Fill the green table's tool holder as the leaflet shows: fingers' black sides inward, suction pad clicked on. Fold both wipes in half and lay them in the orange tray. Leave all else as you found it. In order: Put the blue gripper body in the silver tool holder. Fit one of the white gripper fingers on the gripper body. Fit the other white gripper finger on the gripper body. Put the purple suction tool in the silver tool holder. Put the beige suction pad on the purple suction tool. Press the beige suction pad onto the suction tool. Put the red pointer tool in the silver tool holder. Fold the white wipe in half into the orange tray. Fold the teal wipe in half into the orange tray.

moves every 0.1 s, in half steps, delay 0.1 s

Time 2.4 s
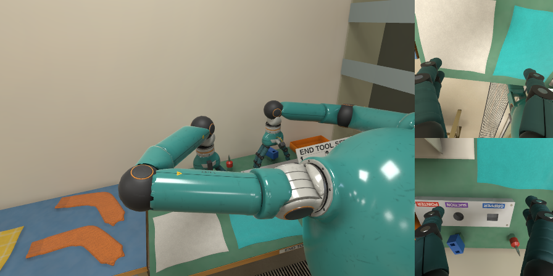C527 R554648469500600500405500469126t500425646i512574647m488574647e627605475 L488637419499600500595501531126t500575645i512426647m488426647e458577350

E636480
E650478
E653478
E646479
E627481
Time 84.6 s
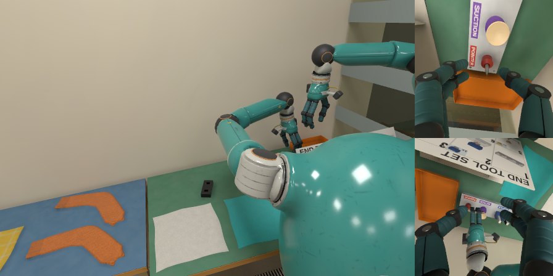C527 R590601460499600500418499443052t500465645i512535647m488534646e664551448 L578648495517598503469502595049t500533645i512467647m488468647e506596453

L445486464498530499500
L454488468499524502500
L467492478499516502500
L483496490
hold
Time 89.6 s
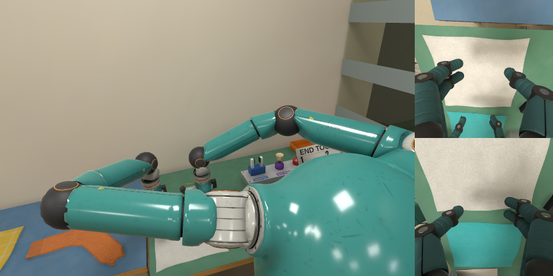C527 R483664422500600500478500598065t500458645i512541646m488541646e553580422 L440661414501600500478500598066t500542645i512459647m488459647e420580346

R499506501 L497530494
R500500500 L500518500
hold
L500502500
hold
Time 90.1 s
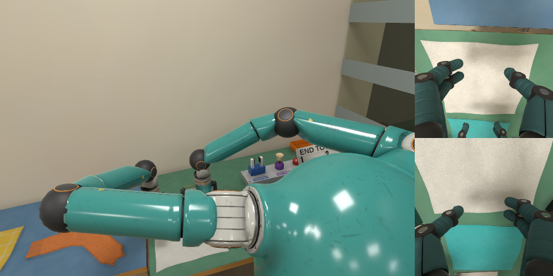C527 R483667422500600501478499598065t500458645i512541646m488541646e553581422 L439667411501600500478500598066t500542645i512459647m488459647e420581345

L500500500
hold
R500508500 L500506500
R500520497500498500500 L502520496499498501500
R502534496 L502536493
R502544496503498500500 L502546493500498500500
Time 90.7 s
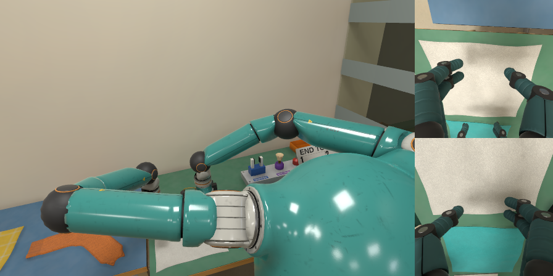C527 R483670421500600500477500597065t500458645i512541646m488541646e553583422 L439670411500600499477501597066t500542645i512459647m488459647e420582346

R502546496e492522494 L502548496500498500500
R500536497e494518494 L500540497
R500526500e497516497 L500528500
R501518501e499512496 L500518500
R500514500e499510499 L500514500
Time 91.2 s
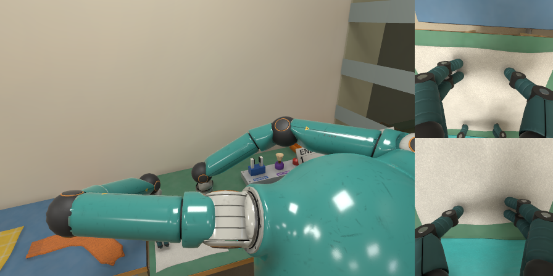C527 R483679421500600502477498597065t500458645i512541646m488541646e551588421 L439680410500600499477501597066t500542645i512459647m488459647e419587348

Re499504499
R500504500 L500506500
Rt500499501 Lm500501500
R500502500
R500504500
R500506500
R500508500
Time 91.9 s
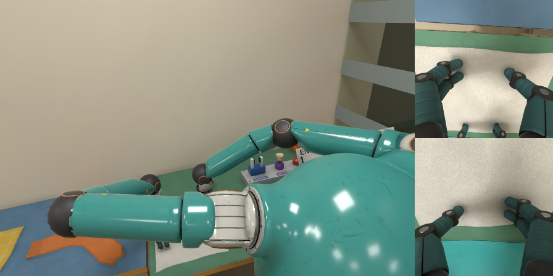C527 R483680421500600501477499597065t500458645i512541646m488541646e551590420 L440681410500600499477501597066t500542645i512459647m488459647e419588348

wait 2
Rt500505500i500495500m500495500 Lt500495500i500505500m500505500
hold
Ri500495500
Rt500505500i500495500m500495500 Lt500495500i500505500m500505500
Ri500495500m500495500 Lt500495500
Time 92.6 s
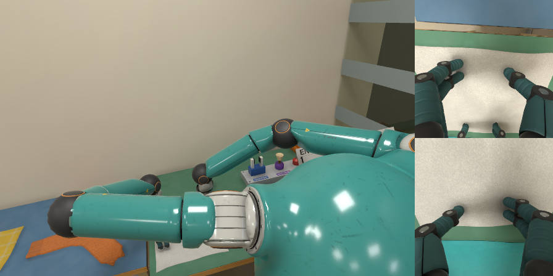C527 R483680421500600501477499597062t500459645i512538647m488539647e551590420 L440681410500600499477501597064t500541645i512460647m488459647e419588348

Rt500501500i500495500m500499500 Li500501500m500501500
Ri500495500 Lt500495500
Ri500495500
Rt500501500i500495500m500501500 Lt500495500i500501500m500501500
Rt500501500i500495500 Lt500495499i500504500m500504500
Lt500484497i500513499m500513499
Rt500501500i500495500 Lt500474493i500521497m500521497
Lt500473492i500524496m500524496
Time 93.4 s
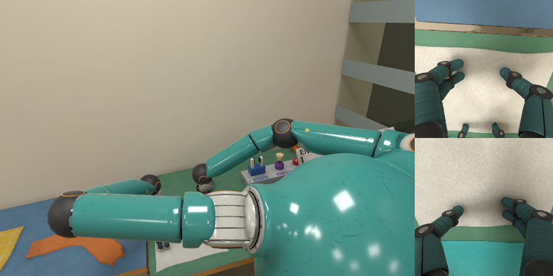C527 R483680421499600501477499597061t500458645i512535647m488538647e551590421 L440681409500600498476502597051t500530644i512462646m488462646e419588348

Rt500506500i500495499m500496500 Lt500479493i500523495m500523495
Rt500517498i500487498m500487499 Lt500486496i500518496m500518496
Rt500528494i500480495m500480496 Lt500489498i500514497m500514497
Rt500530492i500479494m500478495 Lt500492499i500511498m500511498
Rt500525492i500482495m500480495 Lt500492498i500509498m500509498
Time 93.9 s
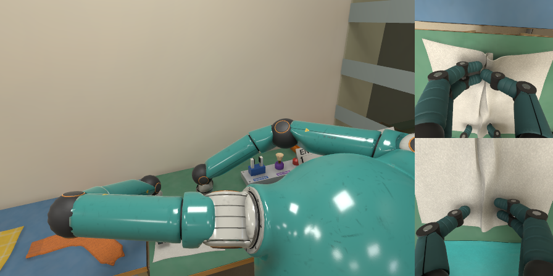C527 R483681421500600501477499597029t500476642i512520644m488525645e551590420 L440681410500600499477501597000t500503637i512490641m488490642e419588348

Rt500516495i500485496m500483496 Lt500491497i500510498m500509498
Rt500510498i500488498m500487497 Lt500490496i500511497m500509497
Rt500507499i500490499m500490498 Lt500490496i500512496m500509497
Rt500508499i500490498m500492499 Lt500490496i500512495m500508497
Rt500509497i500489497m500492498 Li500513495m500509497
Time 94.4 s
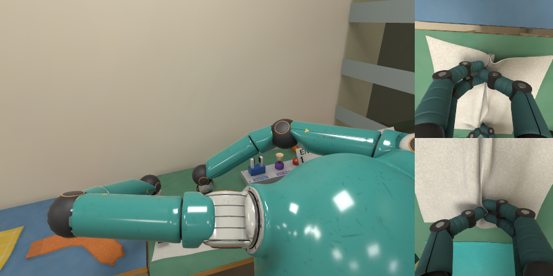C527 R483681421500600502477498597000t500494639i512506642m488506642e551590420 L440681410500600499477501597000t500499638i512492644m488496642e419588348

Rt500511496i500488496m500490497 Lt500490495
Rt500511495i500486495m500489496 Lt500489494i500515494m500510496
Rt500512495 Lt500488494
R500502500t500513494i500486494m500488495 L500504500i500515493m500510495
R500496500i500485494 L500498500m500510495
R500488500t500514493i500485493m500487494 L501490499t500487493i500516493m500511495
R499480499497500500500i500484493 L501482499
R499474499t500515492i500484492m500487494 L501476499i500517492m500511495
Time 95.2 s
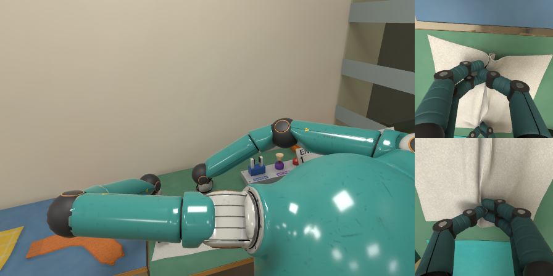C527 R483680421500600502477498597000t500494641i512504644m488506644e551589421 L440680410500600499477501597000t500498640i512492645m488497643e419587348

R497474500m500486494 L504476499501500499500t500488492m500512494
R497478500 L503478500t500488493i500509496m500513494
R499488499499500499500t500516492i500484492m500486493
R500498500
R500502500 Lt500487492i500509495m500514493
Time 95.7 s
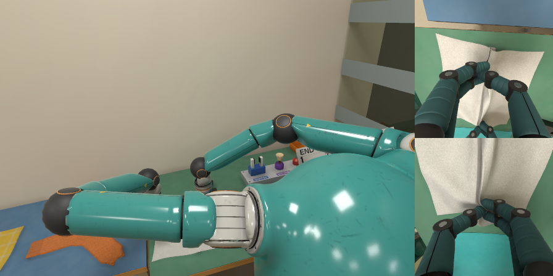C527 R482674421500600500477500597000t500494641i512504645m488505644e551586421 L440674410500600500476500597000t500496640i512501642m488497644e419584346

Ri500483491 Li500510495
Rt500516491m500485493
Lt500491494i500506497m500511495
Lt500497497i500501499m500506498
R500500500t500517491m500485492 L500500503t500500499i500499501m500503499
L500500508t500512502i500488503m500492501
L498500510t500526504i500474505m500478503
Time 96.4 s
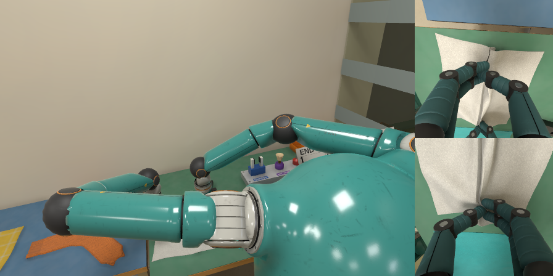C527 R482674421500600500477500597000t500494642i512504645m488505645e551586421 L440674410501600500476500597000t500498640i512500643m488496644e419584346

Ri500482491 L498500507t500531505i500467505m500478503
Lt500530504i500473504m500478502
Lt500516501i500486500
Lm500493500
Rm500484492 Li500498500
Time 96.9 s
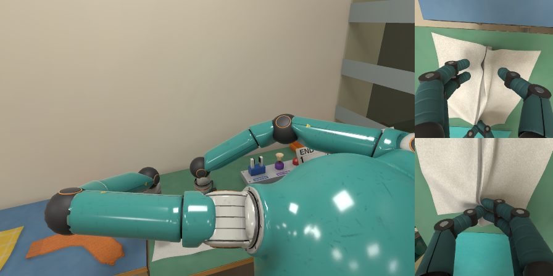C527 R482674421500600500477500597000t500494642i512504646m488505645e551586421 L440674412501600500476500597046t500532645i512469647m488469647e419585347

Lt500500501
Li500501500
hold
Lm500501499
Lt500499500i500501499
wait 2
L500514500
L497526500499500501500
L500528500
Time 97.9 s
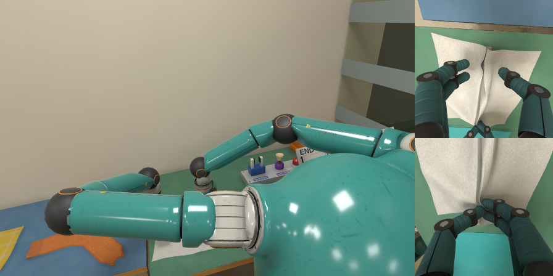C527 R482674421500600500477500597000t500494642i512504646m488505645e551586421 L440675412501600500476500597046t500532645i512469646m488469646e419586347

L500522500
L500520500
L500516500
L500508500
L500508500499500499500
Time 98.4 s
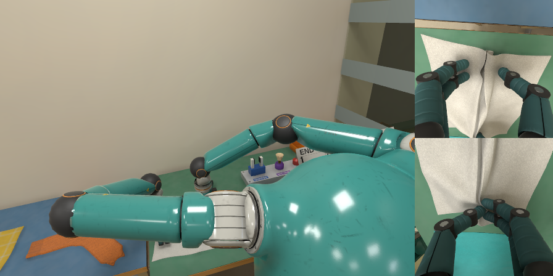C527 R482674421500600500477500597000t500494642i512504646m488505645e551586421 L440681412500600499477500597046t500532645i512469646m488469646e419589349

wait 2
Lt500497501i500504501m500504501
Lt500496500
Li500505500m500505500
Lt500495500i500506500m500506500
Lt500498500
Lt500499500
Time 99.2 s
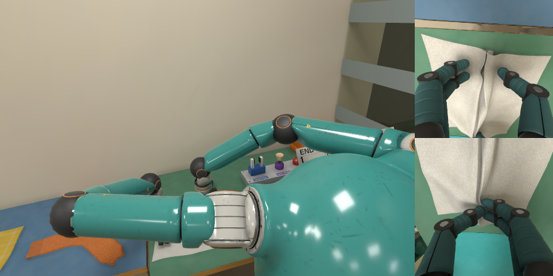C527 R483674421500600500477500597000t500494642i512504646m488505645e551587421 L440681412500600499476501597044t500531646i512469647m488470647e419589349

Li500501499m500506499
Lm500506499
Lt500499500
Lt500494499i500504500
Lt500484496i500512498m500513497
Lt500474491i500519495m500521494
Lt500474490i500520494m500524493
Lt500482493i500516495m500522494
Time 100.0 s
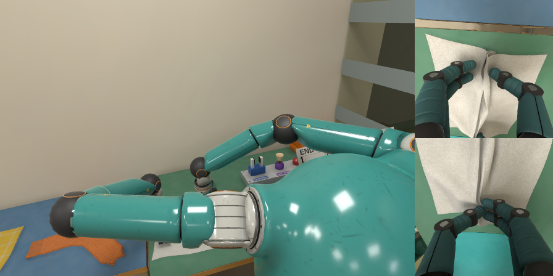C527 R483674421500600500477500597000t500494642i512504646m488505645e551587421 L440681411501600499477502597012t500512640i512484643m488482644e419589349

Lt500489497i500512497m500514497
Lt500492498i500510498m500511497
Lt500490497i500510497m500512496
Lt500489495i500512496m500513495
Lt500488495m500514495
Li500513495
L499494499t500487494m500515494
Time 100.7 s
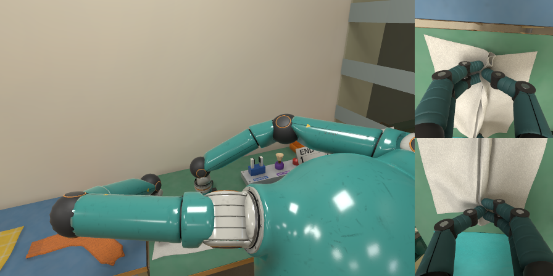C527 R482674421500600500477500597000t500494642i512504646m488505645e551586421 L440681412501600499477501597000t500505640i512491643m488491644e419589349

L499486499t500486493i500514494
L500476500m500516493
L501470501t500485493
L500470500i500514493
L499474499t500485492i500515493m500516492
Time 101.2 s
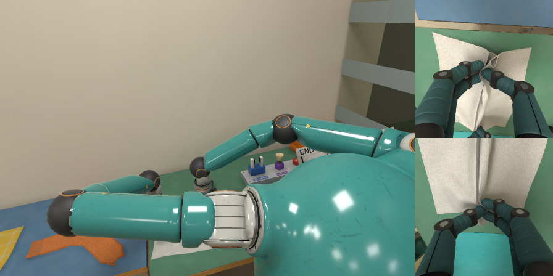C527 R482674421500600500477500597000t500494642i512504646m488505645e551586421 L440677412501600499476501597000t500505641i512492644m488492645e419587348

L500484500t500485492m500517492
Li500516493
hold
Lt500484491
R500498500 L500500500i500516492m500517492
R500490500 L500490500
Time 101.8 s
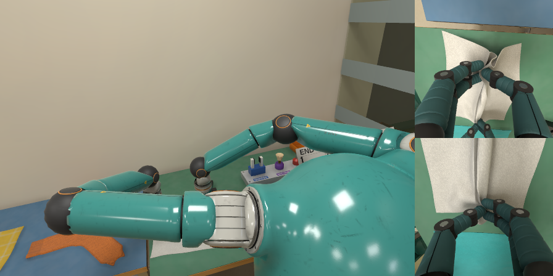C527 R482674421500600500477500597000t500494642i512504646m488505645e551586421 L440673412501600499476501597000t500505641i512492645m488492645e419585347

R500476500 L500476500
R500458500 L500460500
R500442500500502500500 L501444499500502500500
R501424501 L501424499
R506412503500498500500e515442505 L506412497500500500500m500517491
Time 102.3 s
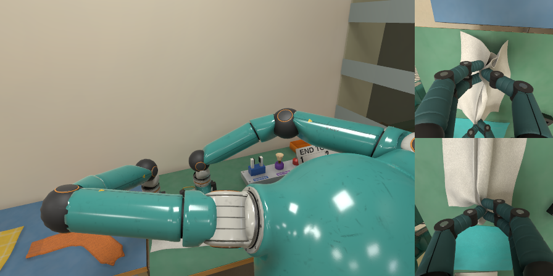C527 R482665421500600500477500597000t500494642i512504646m488505645e553581422 L440665412500600499477501597000t500505641i512492645m488492645e420581345

R517408509499494499500e524438510 L518410499497494500500
R529412516499490499500e535442519 L533414499494490500500
R545422526496484498500e549448531 L551424501492484497500
R553428535496478498500t500518490 L565428501492478497500
R560438537496476498500 L572438500490476496500
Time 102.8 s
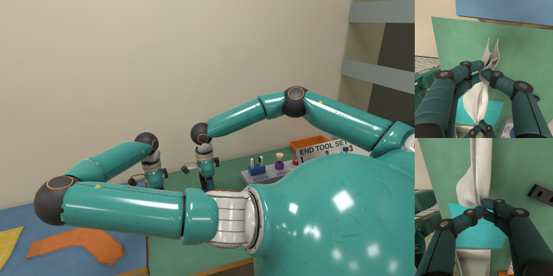C527 R488642424500600499470501595000t500494642i512504646m488505645e561565426 L446642412501600497470503595000t500504641i512492645m488492645e421575344

R559436535496474498500 L572438500490476496500
R559440535497476497500i500482490 L572440500490476496500
R557440537497476497500 L575440500490476496500e507500557
R556440535497476497500 L575442503489476494500e510492557
R554442534497476497500 L575442503490476493500e514492558
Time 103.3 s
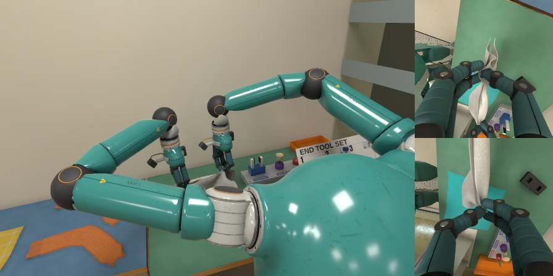C527 R504625434502600497449504586000t500495642i512504646m488505645e577557435 L466625412506599490449512585000t500504641i512492645m488492645e422576357

R554442534497476497500 L575442503492476494500
R553442532497474497500 L575442503492476494500
R553444532496476496500 L575444503492476494500
R552442531497476497500e538478502 L575442503493476493500
R550442529499476496500 L575442503493476493500
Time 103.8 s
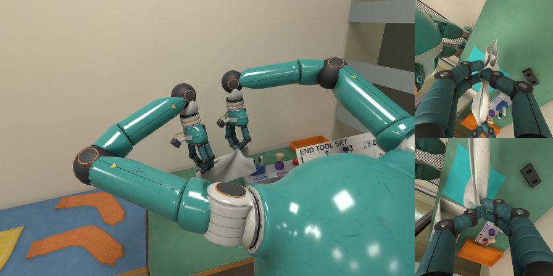C527 R519609443505600494431507572000t500495642i512504646m488505645e590551438 L487609413514598484433521571000t500504641i512492645m488492645e427573373

R548446526499478496500 L572446503493476493500
R541452525499480496500 L562454504495480491500
R532460522499484499500 L551462504496484493500
R527468516499488499500 L542468504497486494500
R521474513500490497500 L535474502497490497500
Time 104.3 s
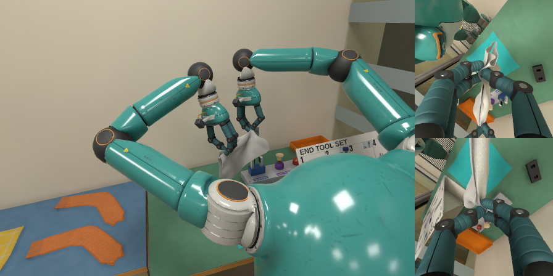C527 R530597449508600494419510558000t500495642i512504645m488505645e598547438 L504597414523596483422529556000t500504641i512492645m488492645e435568385

R513486507 L520486500497494497500
R504496502500498500500
R500502500
hold
hold
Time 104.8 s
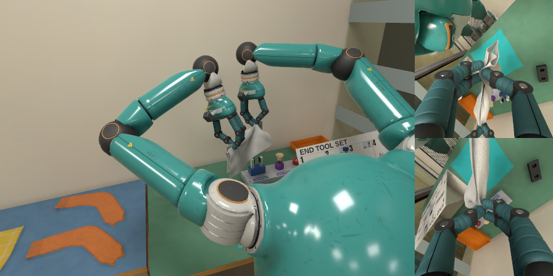C527 R533592451509599494416510553000t500495642i512504645m488505645e600546438 L510592414526595483420531550000t500504641i512492645m488492645e437566388

hold
hold
hold
hold
hold
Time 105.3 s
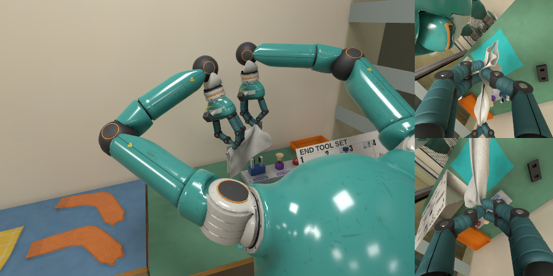C527 R533592451509599494416511553000t500495642i512504645m488505645e600546438 L510592414526595483420531551000t500504641i512492645m488492645e437566388

hold
hold
hold
hold
hold
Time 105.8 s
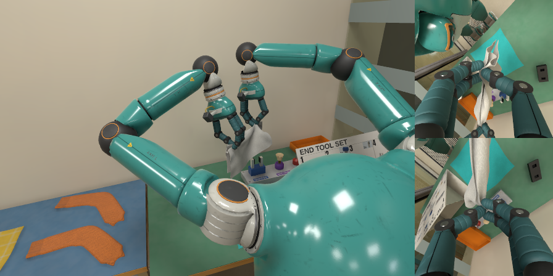C527 R533592451509599494416511553000t500495642i512504645m488505645e600546438 L510592414526595483420531551000t500504641i512492645m488492645e437566388

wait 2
B501498500
B503493500
B506487500
B509481500
B511476500
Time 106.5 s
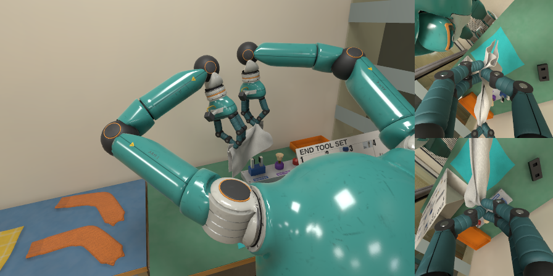C527 R535592453509599494416511553000t500495642i512504645m488505645e602546439 L512592416527595483420531551000t500504641i512492645m488492645e439566389

B513472500
B515469500
B516466501
B517464501
B517463500
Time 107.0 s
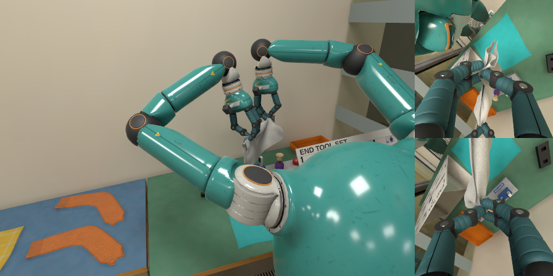C527 R549592463509599494416511553000t500495642i512504645m488505645e616546450 L525592427527595483420531550000t500504641i512492645m488492645e453566400

B516464500
B516466500
B515468500
B513472500
B511476501
